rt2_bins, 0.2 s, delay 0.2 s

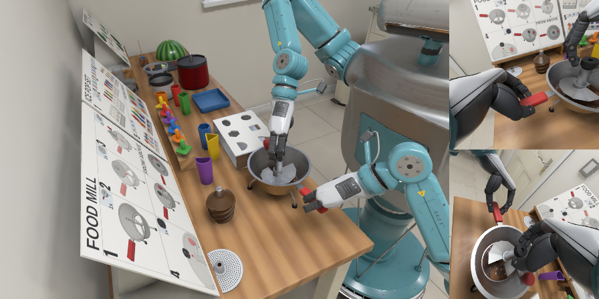R 438 -120 927, 0 -1 -100, 80 60 -1, 37, tips 15 21 124, 24 73 126, 6 73 125. L 443 31 876, -1 -50 -87, -100 1 1, 18, tips 15 -27 124, 23 -60 126, 6 -60 125. Base. Camera 799 338 1404, -31 -71 -63, -89 45 -8

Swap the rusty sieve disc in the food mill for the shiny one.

0 129 129 128 128 127 44 155 128 128 128 128 128 128 128 128 128 128 128 128 128 128 128 245 128 128 128 128 128 128 128 128 128 128 128 128
